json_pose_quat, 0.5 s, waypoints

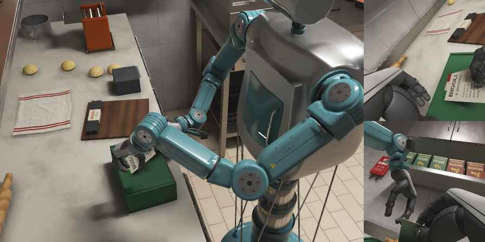R 464 -90 136, 77 49 -41, 50 -8 86, 0, tips 16 41 123, 22 51 124, 5 52 124. L 538 -13 149, -14 -5 -99, -81 58 9, 30, tips 15 -24 124, 21 -69 126, 4 -70 126. Base. Camera 663 835 987, -25 -74 -62, -94 34 -3
{"right": {"position": [0.464, -0.090, 0.136], "rotation": [0.178, 0.523, 0.655, 0.515], "gripper": 0.000, "thumb": [0.016, 0.041, 0.123], "index": [0.022, 0.051, 0.124], "middle": [0.005, 0.052, 0.124]}, "left": {"position": [0.538, -0.013, 0.149], "rotation": [0.074, 0.458, -0.886, -0.010], "gripper": 0.030, "thumb": [0.015, -0.024, 0.124], "index": [0.021, -0.069, 0.126], "middle": [0.004, -0.070, 0.126]}, "base": [0.000, 0.000, 0.000]}

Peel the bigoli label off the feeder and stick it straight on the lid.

{"right": {"position": [0.453, -0.091, 0.103], "thumb": [0.017, 0.054, 0.117], "index": [0.020, 0.040, 0.118], "middle": [0.004, 0.048, 0.121]}, "left": {"position": [0.538, -0.014, 0.149], "rotation": [0.074, 0.458, -0.886, -0.008], "index": [0.021, -0.069, 0.125], "middle": [0.004, -0.071, 0.125]}, "base": [0.000, -0.001, 0.000]}
